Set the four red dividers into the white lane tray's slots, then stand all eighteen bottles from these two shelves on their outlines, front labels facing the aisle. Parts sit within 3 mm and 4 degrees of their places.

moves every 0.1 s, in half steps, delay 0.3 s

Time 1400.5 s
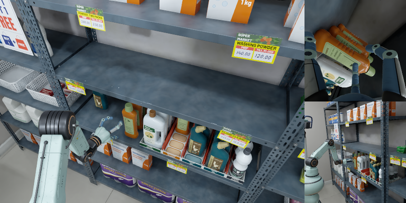C543 R445732456552510585496401515103t500397636i533519647m467519646e415643377

R532498465483498468500
R532496465485498468500
R530496465485498468500
R530496465483498468500
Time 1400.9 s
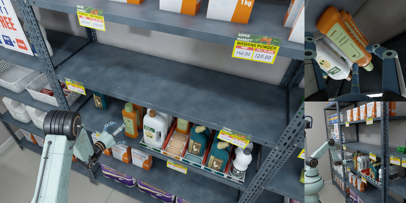C543 R452731448552508585471408527103t500397636i533519647m467519646e420641376

R532496467483500468500
R532496467483500468500
R530498467483498470500
R530496467483498468500
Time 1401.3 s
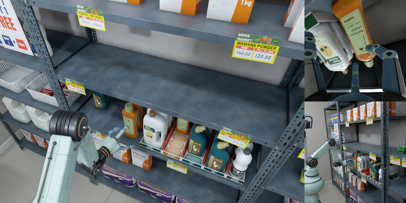C543 R459730440552506585449422536103t500397636i533519647m467519646e426641375

R530498469485500468500
R527498473485500468500
R527498475483500468500
R526498479483500468500
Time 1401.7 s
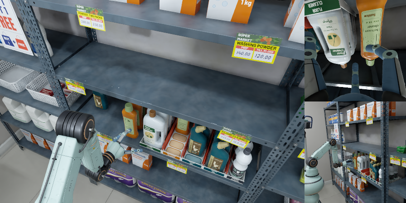C543 R466729433552504585432442545103t500397636i533519647m467519646e432640373

R526498483483500468500
R525498489483500468500
R523498496483500470500
R520498502485500472500
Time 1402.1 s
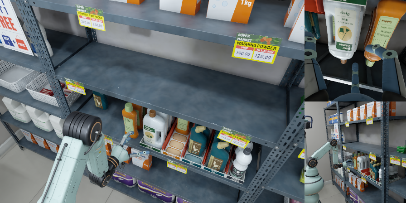C543 R472728427553502585421466550103t500397636i533519647m467519646e438641372

R516500504490500479500
R511500505493500487500
R506500505497500494500
hold
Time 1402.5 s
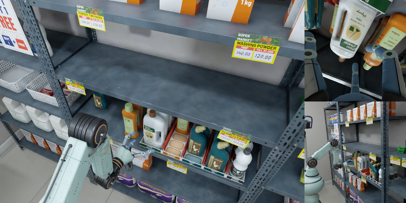C543 R477728426553500585415492553103t500397636i533519647m467519646e443642371

hold
Rt500521510i519511500m480511500
Rt500520509i520512500
Rt500520508i520512500m480511500
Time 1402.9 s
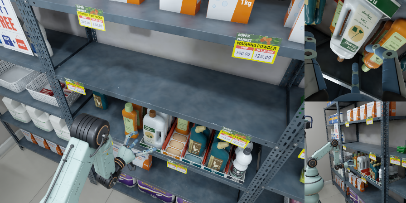C543 R478728426553499585415499553103t500397636i533519647m467519646e444642371

Rt500517503i514508499m486508499
Ri511506500m490506500
Rm493504500
Rt500502500i504502500
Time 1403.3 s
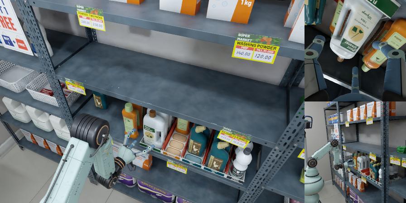C543 R478728426553499585415499553117t500417645i551529647m449529647e444642371

hold
hold
hold
R508500519
R518502538498500500500
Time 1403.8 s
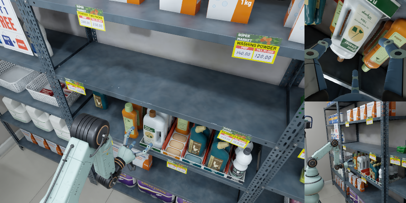C543 R478728426553499585415499553126t500429647i561535647m439535647e444642371

R525504549
R528502553
R527500549
R523500543
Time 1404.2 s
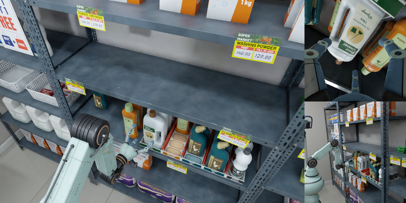C543 R481728432553499585415499553126t500429647i561535647m438535647e444643371

R520502534
R519502530
R517500528
R515500524
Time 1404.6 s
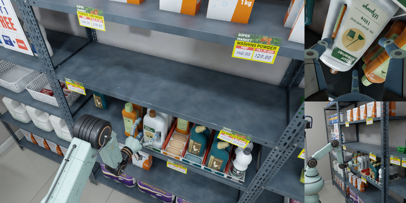C543 R487728442553499585415500553126t500429647i561535647m438535647e445645372

R510500515
hold
hold
hold
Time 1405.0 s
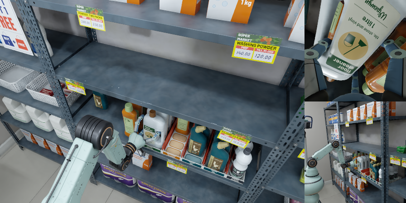C543 R490729448553499585415500553125t500429647i561535647m438535647e446646372

Rt500515501i490494501m511494501
hold
Rt500514500i490494500m510494500
Rt500516500i491495499m508495499
Rt500515500i490493499m509493499
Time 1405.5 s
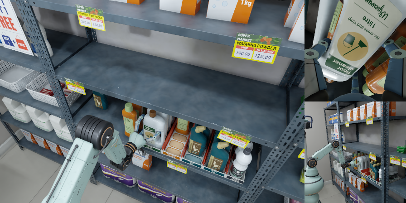C543 R491729448553499585415500553121t500432647i560534647m440534647e446646372

Ri489490499m510491499
Ri487485499m511489499
Ri486482499m509490499
Ri486479499m507491500
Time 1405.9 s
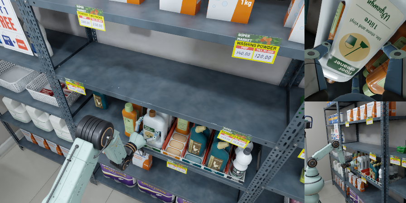C543 R491729448553499585415500553107t500437647i552533647m448532647e447646372

hold
hold
Rt500514500i497497500
Rt500524499i495496500
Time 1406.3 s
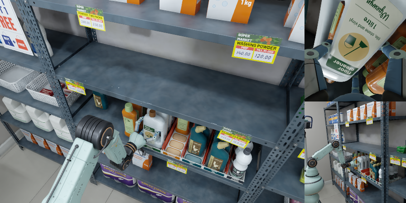C543 R491729448553499585415500553103t500435647i549530646m451529646e447646372

Rt500526499i494494499
Ri491490499m505491500
Rt500522500i489485499m505489500
Ri488481499
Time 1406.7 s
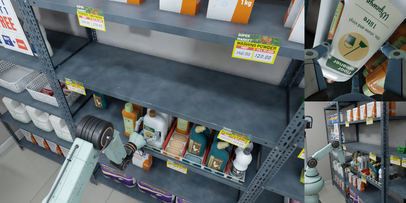C543 R491729448553499585415500553103t500436646i549531647m452530646e447646372

Ri487477498
R498498500
hold
Ri497495500
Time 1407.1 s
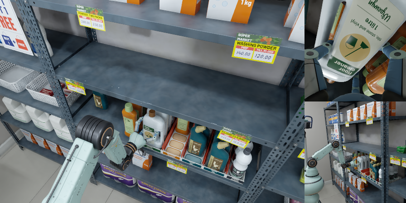C543 R491729448553499585415500553102t500438646i549532646m452531646e447646372

Ri496492500
Ri494489500
Ri492484500
R498496502i489480500
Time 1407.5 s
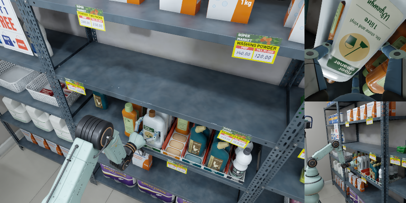C543 R491729448553499585415499553102t500437646i549530646m452530646e446646372

R498492500i488477499m504489500
R498486498
R498482498
hold
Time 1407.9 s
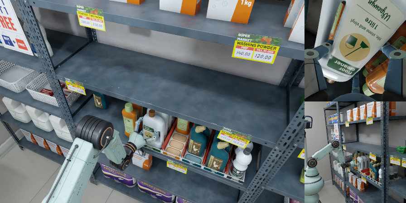C543 R490728448553500585415499553102t500438646i549531646m452531646e446646372

hold
R500492500498500498500
hold
hold
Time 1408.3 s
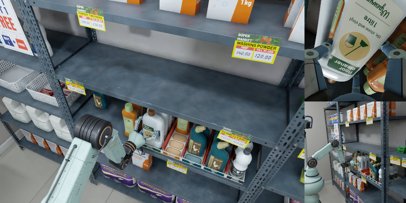C543 R490727448553500585415499553102t500437646i551529647m454531647e446644371

hold
hold
hold
R500494496
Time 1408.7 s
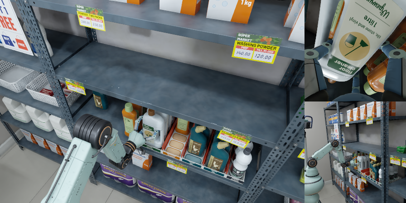C543 R490726448553500585415499553102t500437646i551529647m454531647e446644371

hold
hold
hold
R496494500
